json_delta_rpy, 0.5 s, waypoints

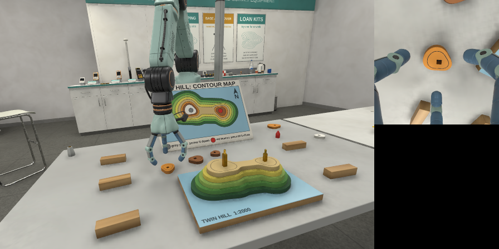R 453 -223 852, 0 0 -100, 100 -6 0, 81, tips 0 -48 147, 42 24 146, -42 24 147. Base. Camera 1024 -304 1128, -92 25 -28, 28 96 -5

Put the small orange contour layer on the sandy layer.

{"arm": {"position": {"x": 0.2, "y": 1.2, "z": -21.4}, "rotation": {"roll": -0.1, "pitch": 0.0, "yaw": 0.8}, "grip": 0.49, "thumb": {"thumb_x": 0.0, "thumb_y": 6.8, "thumb_z": -0.4}, "index": {"index_x": -5.5, "index_y": -2.8, "index_z": -0.5}, "middle": {"middle_x": 5.4, "middle_y": -2.8, "middle_z": -0.5}}, "base": {"forward": 0.0, "left": -0.2, "turn_left": 0.0}}
